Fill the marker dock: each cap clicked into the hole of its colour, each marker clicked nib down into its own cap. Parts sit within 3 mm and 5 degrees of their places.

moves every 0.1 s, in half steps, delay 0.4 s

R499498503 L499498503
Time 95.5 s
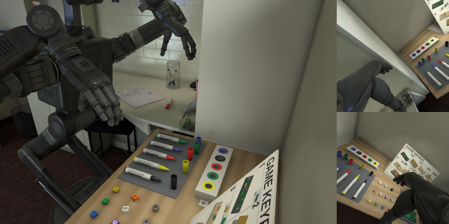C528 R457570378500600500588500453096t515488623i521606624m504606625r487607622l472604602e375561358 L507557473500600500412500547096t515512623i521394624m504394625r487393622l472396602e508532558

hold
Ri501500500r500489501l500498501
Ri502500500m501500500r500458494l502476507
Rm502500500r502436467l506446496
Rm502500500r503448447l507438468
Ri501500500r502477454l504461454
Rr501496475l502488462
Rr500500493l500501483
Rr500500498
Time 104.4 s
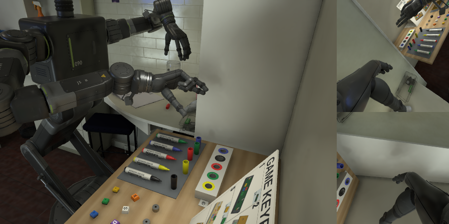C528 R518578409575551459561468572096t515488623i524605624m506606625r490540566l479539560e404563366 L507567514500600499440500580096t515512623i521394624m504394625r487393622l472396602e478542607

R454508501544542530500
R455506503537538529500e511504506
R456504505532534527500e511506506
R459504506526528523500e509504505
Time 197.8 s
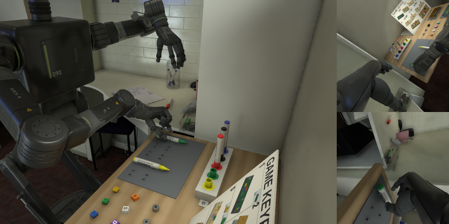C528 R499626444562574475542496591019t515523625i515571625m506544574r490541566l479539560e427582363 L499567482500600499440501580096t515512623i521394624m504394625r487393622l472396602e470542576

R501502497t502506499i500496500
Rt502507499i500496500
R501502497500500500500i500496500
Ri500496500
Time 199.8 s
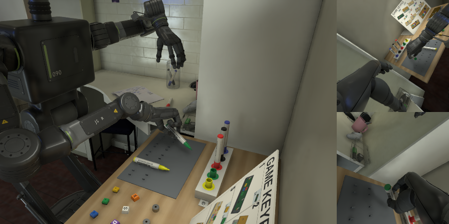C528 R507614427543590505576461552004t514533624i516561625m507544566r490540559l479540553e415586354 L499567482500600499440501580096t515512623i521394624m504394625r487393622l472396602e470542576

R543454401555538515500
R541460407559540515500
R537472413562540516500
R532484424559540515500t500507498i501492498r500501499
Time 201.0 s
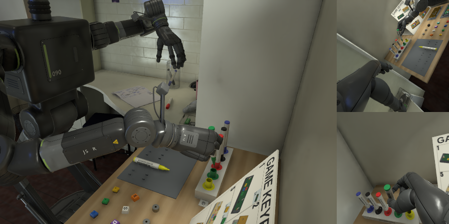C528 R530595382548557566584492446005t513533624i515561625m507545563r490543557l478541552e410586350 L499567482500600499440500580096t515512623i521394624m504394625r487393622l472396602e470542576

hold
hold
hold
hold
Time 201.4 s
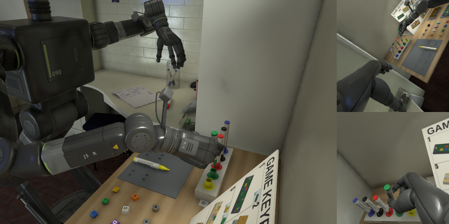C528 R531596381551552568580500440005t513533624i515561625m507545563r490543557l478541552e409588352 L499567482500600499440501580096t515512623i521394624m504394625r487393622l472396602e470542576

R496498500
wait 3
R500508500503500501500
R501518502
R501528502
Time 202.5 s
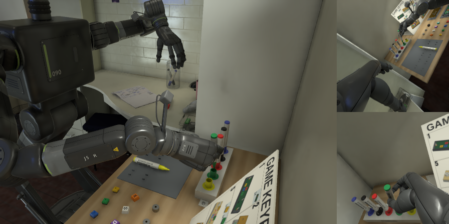C528 R531598381551551569580501440005t513533624i515561625m507545563r490543557l478541552e409589353 L499567482500600499440501580096t515512623i521394624m504394625r487393622l472396602e470542576

R497504499
R497502497
R496502495
hold
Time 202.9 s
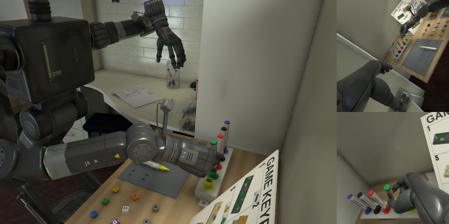C528 R531604381551551569580501440005t513533624i515561625m507545563r490543557l478541552e409590353 L499567482500600499440501580096t515512623i521394624m504394625r487393622l472396602e470542576

R497502499499500503500
R503502507491500509500
R508500514481500515500
R509496511483500512500
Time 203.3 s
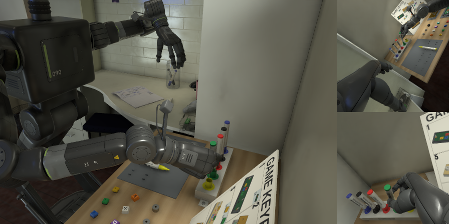C528 R531604381551551569580501440005t513533624i515561625m507545563r490543557l478541552e409590353 L499567482500600499440501580096t515512623i521394624m504394625r487393622l472396602e470542576

hold
hold
hold
R500504504494500505500t501505499i501495498
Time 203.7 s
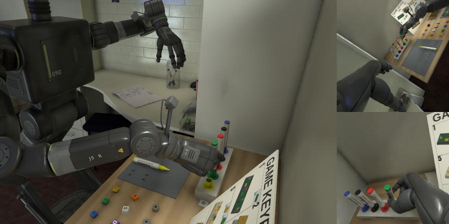C528 R532605383548560564580501440005t513533624i515561625m507545563r490543557l478541552e411589354 L499567482500600499440500580096t515512623i521394624m504394625r487393622l472396602e470542576

R503510507488500508500t500502500i500498500
R503506507490500507500t500499500i500501500
R501496502495500504500t500499500i500501500
R498470501494500505500t500498500i500502500
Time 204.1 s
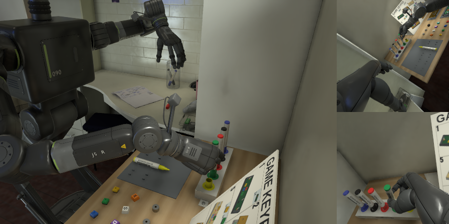C528 R532605383547562563580501440005t513533624i515561625m507545563r490543557l478541552e412588354 L499567482500600499440500580096t515512623i521394624m504394625r487393622l472396602e470542576

R498444501488500508500t500498500i499502500
R498424501484500509500t501494500i500506500m500500502r500499501l500499501
R497424503483500512500t502491500i500509500r500498503l501498503
R488440512481498515500m500498505r501497504l501498506
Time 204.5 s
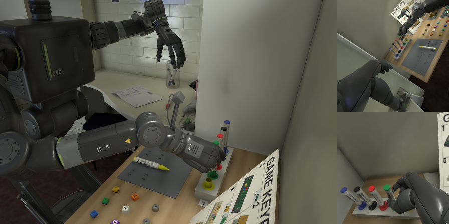C528 R533607384544567560580502440007t513531624i516562625m507545563r490543557l478541552e415587355 L499567482500600499440501580096t515512623i521394624m504394625r487393622l472396602e470542576

R478462519476498520500m500498508r500499506e524454496
R474486520477500517500t501498500m500499508e516468497
R479500516483500512500r500501503l500500502e511482500
R486504508492500506500r500500502l500500502
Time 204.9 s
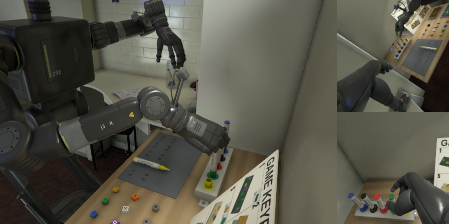C528 R533595384540575553579501439015t513526624i515568625m507545565r490541558l478540553e419580354 L499567482500600499440501580096t515512623i521394624m504394625r487393622l472396602e470542576

Rr500500502
R497498499
Rr500500501
hold
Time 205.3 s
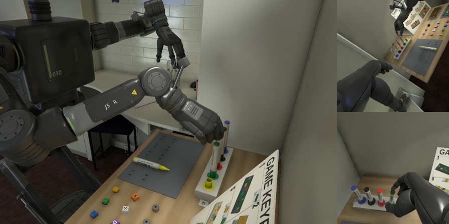C528 R528592387530586541580501440021t515522624i515572625m507544574r490540564l479539558e423573353 L499567482500600499440501580096t515512623i521394624m504394625r487393622l472396602e470542576

R497502499
R497508499
R497514499
R497516499
R499516498
R498520496i499501500
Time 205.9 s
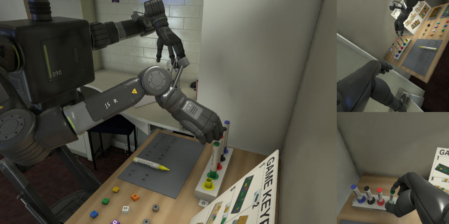C528 R528592388530586540580501440021t515522624i515572626m507544574r490540566l479539560e423573353 L499567482500600499440501580096t515512623i521394624m504394625r487393622l472396602e470542576

R498524496
R498528495
R498530496i498503501
Ri498504501
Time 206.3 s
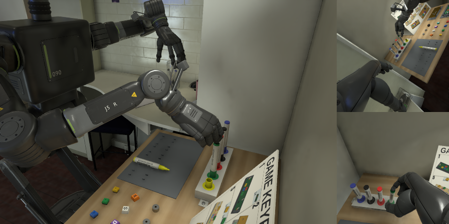C528 R528594388531586540580500440021t515522624i516571625m507544574r490540566l479539560e423574353 L499567482500600499440501580096t515512623i521394624m504394625r487393622l472396602e470542576

R497528499i497505501
hold
hold
R496518502i497506501
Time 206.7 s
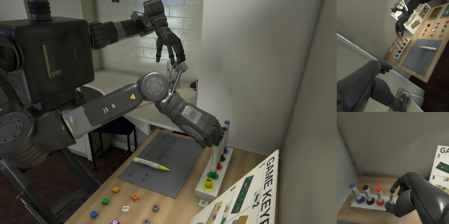C528 R528594387532586540580498440020t515522624i516570625m507544574r490540566l479539560e422575353 L498567483500600499440501580096t515512623i521394624m504394625r487393622l472396602e470542576

R495510504
R496502506i497505501
R497494503
R498490501500498504500
R497488499498494501500
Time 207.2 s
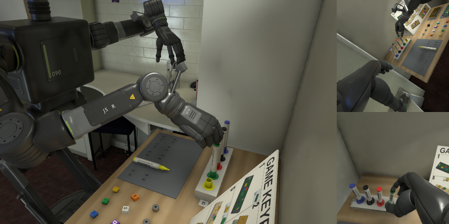C528 R528594387533586540580498440021t515522624i516571625m507544574r490540566l479539560e422575353 L498567483500600499440501580096t515512623i521394624m504394625r487393622l472396602e470542576

R494486501493486499500i501498500
R488488503486476498500i501497499
R484490507479464496500i501497499
R474496512474456496500i501498500
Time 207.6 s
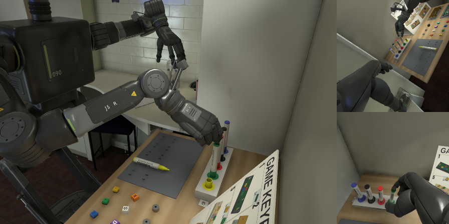C528 R528593388530587540580500440023t515522624i513576626m507544574r490540566l479539560e423574353 L499567482500600499440500580096t515512623i521394624m504394625r487393622l472396602e470542576

R463506515467446495500e478486475
R452518520462440493500e470488472
R439530525460438489500
R430536529459438488500
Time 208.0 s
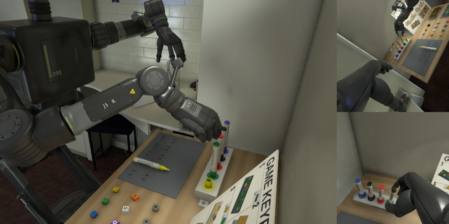C528 R526591389526589537586496450022t515521624i514574625m507544574r490540566l479539560e422572352 L499567482500600499440501580096t515512623i521394624m504394625r487393622l472396602e470542576

R420546532458438486500
R416552533458440484500
R415558534457442482500
R415562534455444479500
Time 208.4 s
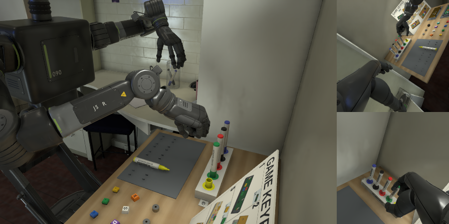C528 R517595392518596521598483493022t515521624i515573626m507544574r490540566l479539560e416570347 L499567482500600499440501580096t515512623i521394624m504394625r487393622l472396602e470542576

R417560531454446477500
R423560528454448475500
R434556523455450474500
R446550520458454475500e467506491
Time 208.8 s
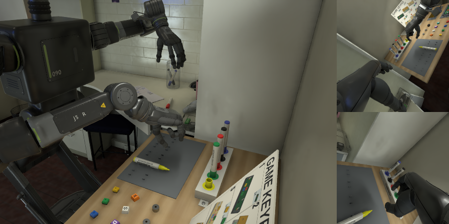C528 R501605398525597500589477539022t515521624i515573626m507544574r490540566l479539560e406573341 L499567482500600499440501580096t515512623i521394624m504394625r487393622l472396602e470542576

R460538514464462479500
R472530511470470483500
R484520503479480488500
R490512502485488491500
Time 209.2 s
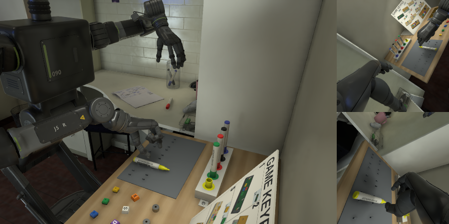C528 R487617404544588482564482574022t515521624i515573626m507544574r490540566l479539560e395577338 L499567482500600499440501580096t515512623i521394624m504394625r487393622l472396602e470542576

R496504500491494495500
hold
hold
hold
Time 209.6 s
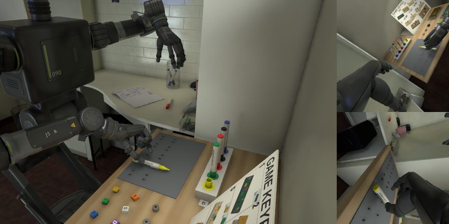C528 R481623406560576476545493589022t515521624i515573626m507544574r490540566l479539560e392578337 L499567482500600499440501580096t515512623i521394624m504394625r487393622l472396602e470542576

R499500498
R499506498t500504500i500494500
R499518498
R501526497t500504500i500494499
R500532500t500504500i500493499
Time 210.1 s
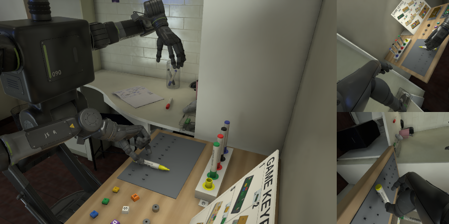C528 R481624406562574475542496591022t515521624i515573626m507544574r490540566l479539560e391578338 L499567482500600499440501580096t515512623i521394624m504394625r487393622l472396602e470542576

R499526498t500504500i500494500
R499514498t500504500i500496500
Rt500504500i500496500
Rt501504500i500495500
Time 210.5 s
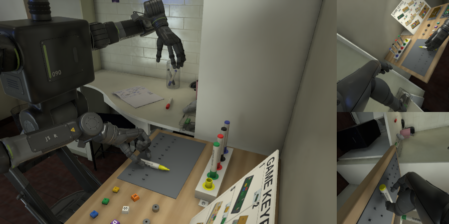C528 R481627406562574475542496591015t515525624i515567625m507544574r490540566l479539560e391579338 L499567482500600499440501580096t515512623i521394624m504394625r487393622l472396602e470542576

Rt501505500
Rt502506500i500501500
Rt502506500
Rt502505498i501493498
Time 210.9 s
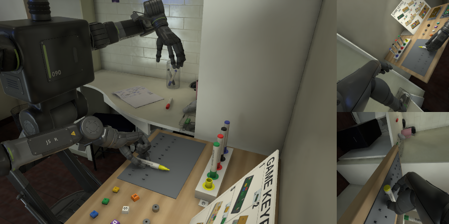C528 R481630406562574474542496591009t513528624i515561625m507544574r490540566l479539560e390581339 L498567482500600499440501580096t515512623i521394624m504394625r487393622l472396602e470542576

R501498497503502501500t502510497i502485496m500500498r500500498l500500498
R502494499505504502500t503516494i503479493m500500497r500500497l501500497
R505486496511512504500t503514496i503483494
R507478492519520507500t502509498i502490497m500500497r500500497l501501497
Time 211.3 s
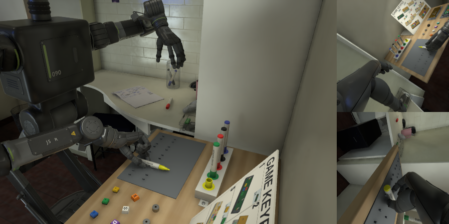C528 R481630406562574474542496591006t513531625i515561626m507544574r490540566l479539560e390581339 L498567482500600499440501580096t515512623i521394624m504394625r487393622l472396602e470542576

R514470487528530509500t502508498i501493498m500500497r500500497
R522464481536538512500m500500497l500500498
R532458473543548513500m500500497r500500497l500500498
R542454466550552513500i501492497m500500497l500500498
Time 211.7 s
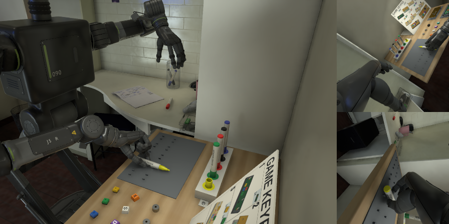C528 R482628405559577475547492588005t514531624i516558625m507544571r490540563l479539557e390582339 L499567482500600499440501580096t515512623i521394624m504394625r487393622l472396602e470542576

R551450457554556513500
R557448450555556510500t501508498m500500497r500501498l500501498
R561446446556556508500e519504509
R564446443557554505500
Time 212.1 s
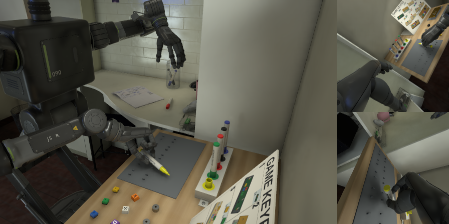C528 R485623402548586480567479571005t514531624i516558626m507544568r490540560l479540555e390583340 L499567482500600499440501580096t515512623i521394624m504394625r487393622l472396602e470542576

R569444438558554502500m500501499r499501499l500501499
R567448439558554502500t500509497i501491497
R563452441559554500500t501511497i502489497r500502499
R560458444560552497500t501513496i502488496m500500499
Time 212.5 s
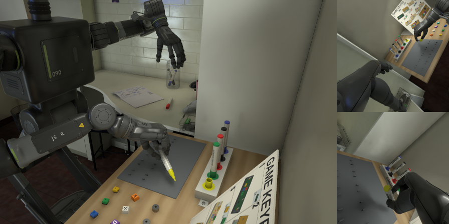C528 R497612393536593502591465524005t514531624i516558625m507544564r490541557l479541552e393585342 L499567482500600499440501580096t515512623i521394624m504394625r487393622l472396602e470542576

R556464448560552493500t501515496i502486495r500501499
R549470454559550491500t502516495i503484494
R539480460559550491500t502518494i503483493
R529490467557546490500
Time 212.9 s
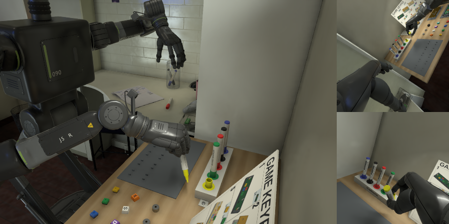C528 R511602382540588526591466475006t514531624i516558626m507545564r490542556l478542551e398587345 L499567482500600499440501580096t515512623i521394624m504394625r487393622l472396602e470542576

R520498476552542488500e507540541
R514500483543534489500e504534538
R508504490532524492500t502515496i502486495
R504506494522518495500t502510498i502491497
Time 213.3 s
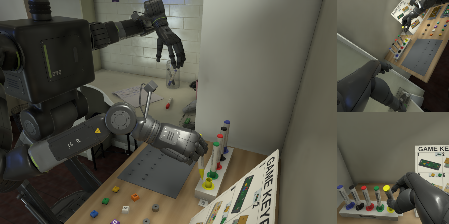C528 R520596375554573542576479439005t513531624i516558626m507545563r490543556l478542551e403594352 L499567482500600499440501580096t515512623i521394624m504394625r487393622l472396602e470542576

R499506498511510495500t502508498i501493498
hold
hold
R499498498500500500500m499500501
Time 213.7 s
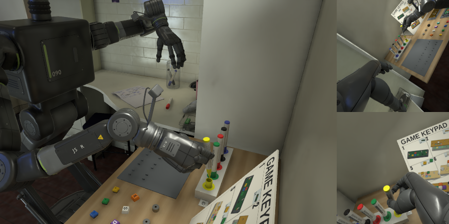C528 R524596371569555547558497419005t513531624i516557625m507545563r490543556l478542551e404601360 L499567482500600499440501580096t515512623i521394624m504394625r487393622l472396602e470542576

hold
hold
hold
R499508498
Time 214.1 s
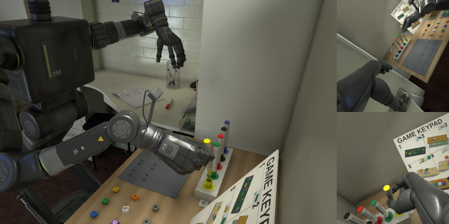C528 R525597371572552547555500416006t514531624i516558626m507545563r490543556l478542551e404603362 L499567482500600499440501580096t515512623i521394624m504394625r487393622l472396602e470542576

R500520500
R500528500
R499526498
R499524498
R497518499
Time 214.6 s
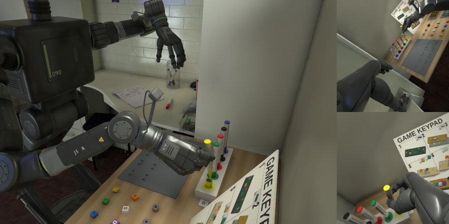C528 R525598371572552547555500416006t514531624i516558626m506545564r490543556l478542551e404603362 L499567482500600499440501580096t515512623i521394624m504394625r487393622l472396602e470542576

R497510499
R498504496
R497502497
R497500497
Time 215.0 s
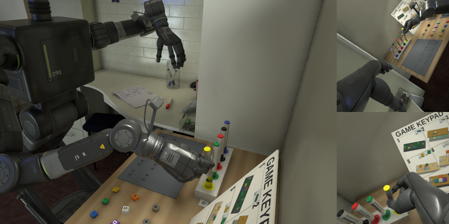C528 R525603371572552547555500416006t514531624i516558626m506545564r490543556l478542551e403605364 L499567482500600499440501580096t515512623i521394624m504394625r487393622l472396602e470542576

R497502497
R499502498499500503500
R506502504494500511500
R512498508488500521500
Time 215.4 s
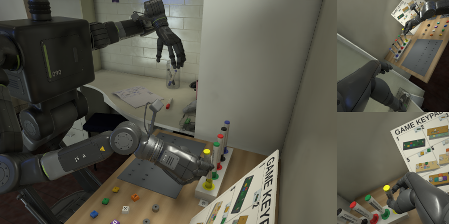C528 R525605371572552547555500416006t514531624i516558626m506545564r490543556l478542551e402606364 L499567482500600499440501580096t515512623i521394624m504394625r487393622l472396602e470542576

R512498508
R503498503494500507500
hold
hold
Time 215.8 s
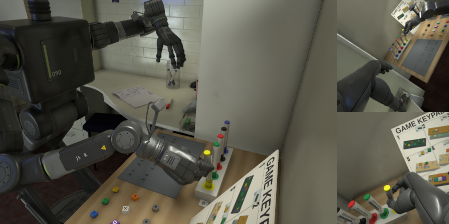C528 R525605371570554546555500416006t514531624i516558626m506545564r490543556l478542551e403605364 L499567482500600499440501580096t515512623i521394624m504394625r487393622l472396602e470542576

hold
R503506503496500506500t500504499i501496499
R507510506492500512500t499500500i500499500
R507506506494500511500t500499500i500501500
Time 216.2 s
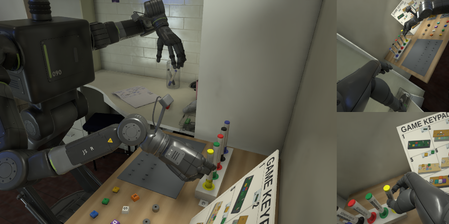C528 R527606372566562543555500416006t514531624i516558626m506545564r490543556l478542551e407603364 L499567482500600499440500580096t515512623i521394624m504394625r487393622l472396602e470542576

R503496501496500506500t500498500i499502500
R499472498496500506500t501498500i500502500e517478488
R499446498492500512500t501497500i500503500
R499424498490500516500t501493500i500510500m500500502r500500503l500499501
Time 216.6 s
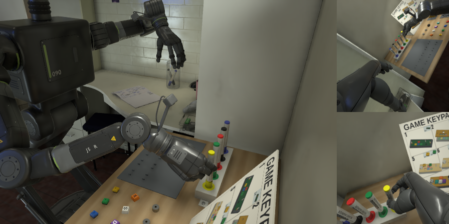C528 R528607373563566541555500416007t513530625i516559626m506545564r490543556l478542551e409602364 L499567482500600499440501580096t515512623i521394624m504394625r487393622l472396602e470542576

R500424504489500518500t501492500i499512500m500497505r500499504l501498505
R491440515486500522500t501495500m500498505r500498507l500499504
R484464527485500524500m500500503l500499503
R481486531486498522500i500501499m500500502r500501503l500500502
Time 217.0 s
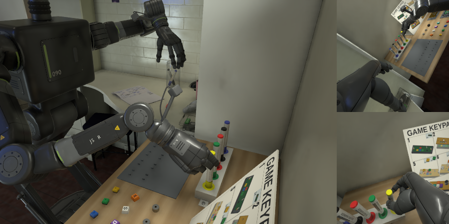C528 R528603373559570539555500416010t514528625i516561626m506545564r490543556l478542551e412598363 L499567482500600499440500580096t515512623i521394624m504394625r487393622l472396602e470542576

R484500523490500516500m500500502r500500502
R491504513493500510500m500500502r500500502l500500502
Rm500500502
Rm500500502r500500502l500500502
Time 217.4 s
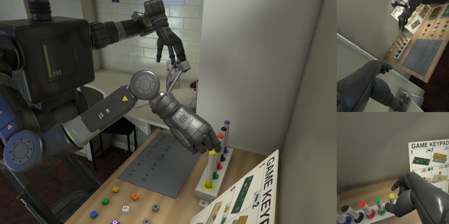C528 R526591375548582532555500416022t515521625i515573626m506543569r490541562l478540555e421589362 L499567482500600499440500580096t515512623i521394624m504394625r487393622l472396602e470542576

Rm500500502r500499501
Rm500500502l501500501
R497500499l501500501
R497504499m500501502
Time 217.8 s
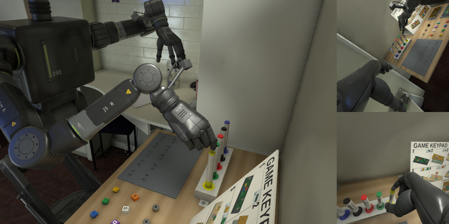C528 R524592379542587527555500416022t515521625i515573625m506543572r490541565l478540558e424587363 L499567482500600499440500580096t515512623i521394624m504394625r487393622l472396602e470542576

R497512499l500499501
R499516498
R498518496
R497520497
R497524497
R498528496
